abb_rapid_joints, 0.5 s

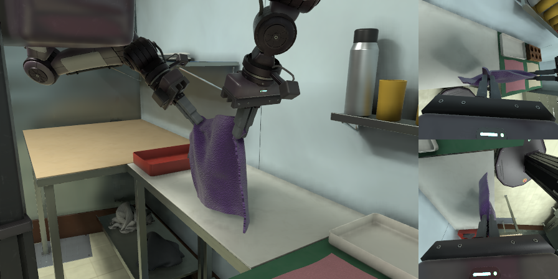R joints 36 83 -57 137 -58 -6 56, 314 -182 248, 9 42 -90, -98 19 -1, 3. L joints 13 44 -50 134 -44 -47 -73, 338 -16 246, 37 -57 -74, -28 -82 49, 4. Torso joints 871. Base. Camera -168 -621 388, 65 72 -24, 74 -67 0
T_ROB_R: MoveAbsJ [36.4,82.8,-56.8,137.2,-57.6,-6.3,56.4], vmax, fine, tool0;
T_ROB_R: g_MoveTo 3.0;
T_ROB_L: MoveAbsJ [12.7,43.7,-49.5,133.5,-43.8,-46.6,-73.0], vmax, fine, tool0;
T_ROB_L: g_MoveTo 4.4;
Set_torso [871.4];
Set_base [0.0,0.0,0.0];

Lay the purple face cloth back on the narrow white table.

T_ROB_R: MoveAbsJ [36.7,69.7,-61.8,124.0,-61.3,-18.3,50.7], vmax, fine, tool0;
T_ROB_R: g_MoveTo 0.0;
T_ROB_L: MoveAbsJ [17.7,34.7,-53.6,118.1,-44.4,-50.2,-78.2], vmax, fine, tool0;
T_ROB_L: g_MoveTo 0.0;
Set_base [0.1,0.2,0.0];
